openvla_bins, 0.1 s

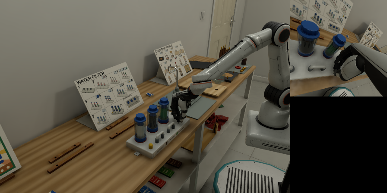R 186 112 1265, 0 90 44, -39 -40 83, 21, tips 21 46 176, 34 87 178, 9 88 177, -14 61 79, -31 59 72. Base. Camera 1517, 0 -90 -44

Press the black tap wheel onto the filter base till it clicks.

128 129 129 128 128 128 11 128 128 128 128 128 128 128 128 128 128 128 128 128 128 128 128 128 128
